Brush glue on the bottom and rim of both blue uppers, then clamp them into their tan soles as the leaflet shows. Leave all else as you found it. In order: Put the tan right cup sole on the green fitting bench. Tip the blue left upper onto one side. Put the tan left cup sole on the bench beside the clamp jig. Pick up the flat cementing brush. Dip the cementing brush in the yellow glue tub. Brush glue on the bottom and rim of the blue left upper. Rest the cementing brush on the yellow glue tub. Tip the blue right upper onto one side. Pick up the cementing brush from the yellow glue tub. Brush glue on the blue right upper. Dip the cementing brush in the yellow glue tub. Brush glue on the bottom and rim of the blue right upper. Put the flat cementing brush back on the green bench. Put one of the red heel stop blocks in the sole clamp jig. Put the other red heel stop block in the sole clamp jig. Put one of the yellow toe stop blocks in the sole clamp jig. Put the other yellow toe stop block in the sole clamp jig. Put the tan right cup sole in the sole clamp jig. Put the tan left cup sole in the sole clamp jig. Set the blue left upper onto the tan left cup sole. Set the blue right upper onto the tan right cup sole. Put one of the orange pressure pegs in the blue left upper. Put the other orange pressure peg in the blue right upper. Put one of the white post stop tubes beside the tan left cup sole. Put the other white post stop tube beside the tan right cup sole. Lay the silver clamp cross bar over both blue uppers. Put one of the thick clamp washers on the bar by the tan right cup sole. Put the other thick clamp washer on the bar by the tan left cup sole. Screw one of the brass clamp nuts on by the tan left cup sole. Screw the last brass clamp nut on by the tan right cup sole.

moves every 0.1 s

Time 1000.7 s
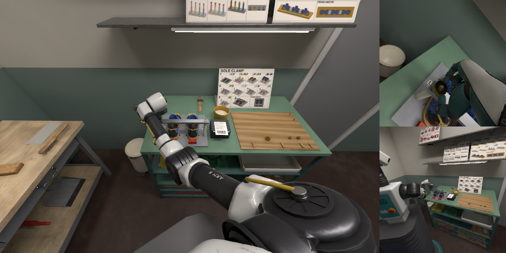C545 R453641405501600502480499598014t514526606i518565608m506545562r490543556l478542551e492605309 E470545

R499497498500510500500
R499498498500507500500t505506497
R499498498501506500500
R500498498501506500500
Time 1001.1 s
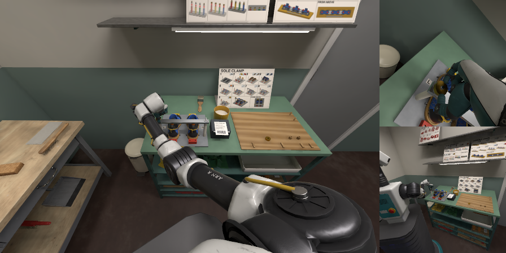C545 R453641405501600502490498600014t515526607i518566608m506545562r490543556l478542551e491604308 E470545

R500498498500506500500
R499498498500506500500
R498498498500505500500
R499498498500505500500
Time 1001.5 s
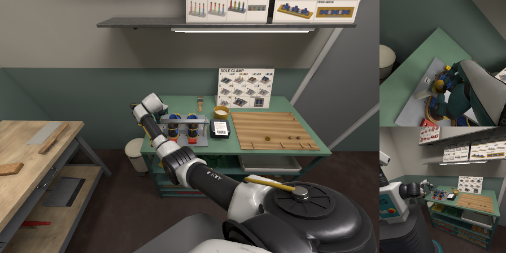C545 R454641404501600501498499600013t517527606i517566608m506545562r490543556l478542551e490603308 E470545

R499498498500508500500
R499498498500512500500
R498497498501515500500
R498497499501512500500
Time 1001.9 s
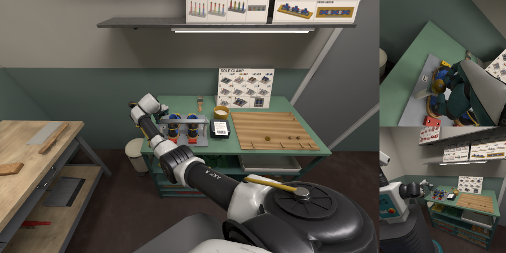C545 R454641404502600502515498599012t516527606i518565608m506545562r490543556l478542551e488602308 E470545

R498497499500506501500
R498498500500502501500
hold
hold
R499499499t502503499i500496498
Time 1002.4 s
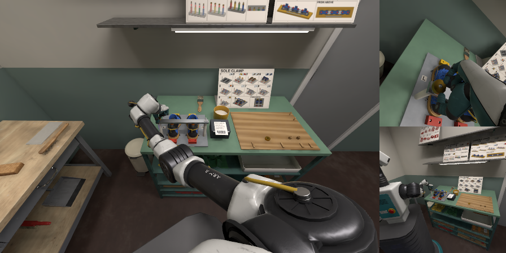C545 R454641404501600501518498598012t516528606i518565608m506545562r490543556l478542551e487601309 E470545

Rt501501500i500499500
Rt500499500i500501500
Rt500496501i500503500
Rt500494501i500505500
